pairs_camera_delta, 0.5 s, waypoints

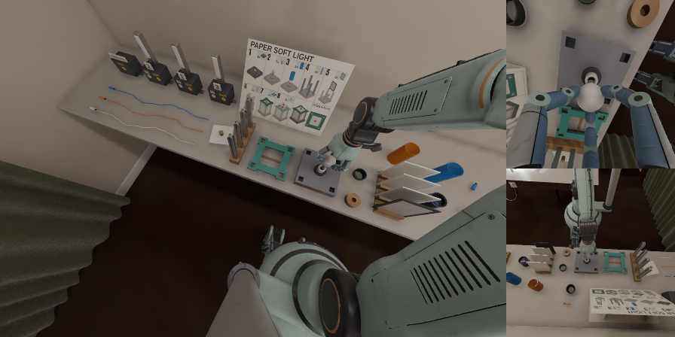R 282 -31 618, 1 36 93, -60 75 -28, 35, tips 0 -26 146, 22 13 146, -22 12 146. Base. Camera 702, 0 -36 -93

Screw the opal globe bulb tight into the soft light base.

position x=-1 y=+3 z=+5 grip=-15 thumb thumb_x=+0 thumb_y=+13 thumb_z=-5 index index_x=-16 index_y=-9 index_z=-8 middle middle_x=+16 middle_y=-9 middle_z=-8 | base forward=+0 left=+0 turn_left=+0.0
